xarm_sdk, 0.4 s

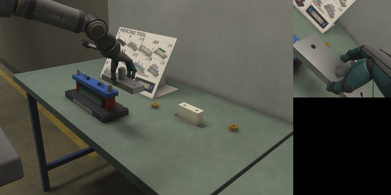R 537 -81 190, 0 -1 -100, 100 2 0, 46, tips 13 7 105, 20 66 106, 5 66 106. Base. Camera 44 -792 500, 59 70 -40, 77 -64 2
arm.set_servo_cartesian([537.5, -80.7, 189.5, -179.9, 0.4, 91.2])
arm.set_gripper_position(488)
arm.move_thumb(13.2, 7.5, 104.9)
arm.move_index(19.8, 66.5, 105.5)
arm.move_middle(4.9, 66.2, 105.5)
base.move(0.0, 0.0, 0.0)

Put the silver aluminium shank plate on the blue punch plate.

arm.set_servo_cartesian([545.3, 38.0, 194.1, -179.9, 0.2, 91.2])
arm.set_gripper_position(332)
arm.move_thumb(13.3, 33.5, 99.9)
arm.move_index(18.8, 53.5, 103.4)
arm.move_middle(4.6, 53.6, 101.7)
base.move(-0.2, 0.1, 0.0)
